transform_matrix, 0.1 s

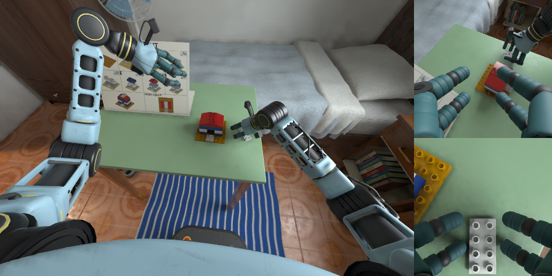R 563 -98 727, 41 22 -88, 48 -88 1, 38, tips 19 -27 112, 19 27 111, -19 27 112, -19 -27 111. L 554 155 985, 35 -68 -64, -89 -46 0, 31, tips 19 24 131, 19 -23 131, -19 -24 131, -19 24 131. Base. Camera 125 9 1261, 58 7 -81, 12 -99 0
right matrix: 0.772 0.482 0.415 0.563 0.428 -0.876 0.223 -0.098 0.471 0.005 -0.882 0.727; gripper: 0.038; thumb: 0.019 -0.027 0.112; index: 0.019 0.027 0.111; middle: -0.019 0.027 0.112; ring: -0.019 -0.027 0.111
left matrix: 0.296 -0.889 0.350 0.554 -0.572 -0.458 -0.680 0.155 0.765 0.001 -0.644 0.985; gripper: 0.031; thumb: 0.019 0.024 0.131; index: 0.019 -0.023 0.131; middle: -0.019 -0.024 0.131; ring: -0.019 0.024 0.131
base: 0.000 0.000 0.000

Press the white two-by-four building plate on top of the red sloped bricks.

right matrix: 0.772 0.482 0.414 0.563 0.427 -0.876 0.224 -0.098 0.471 0.004 -0.882 0.724; gripper: 0.028; thumb: 0.019 -0.020 0.110; index: 0.019 0.020 0.109; middle: -0.019 0.020 0.110; ring: -0.019 -0.020 0.109
left matrix: 0.296 -0.889 0.350 0.555 -0.572 -0.458 -0.680 0.154 0.765 0.001 -0.644 0.985; gripper: 0.032; index: 0.019 -0.024 0.131
base: 0.000 0.000 0.001
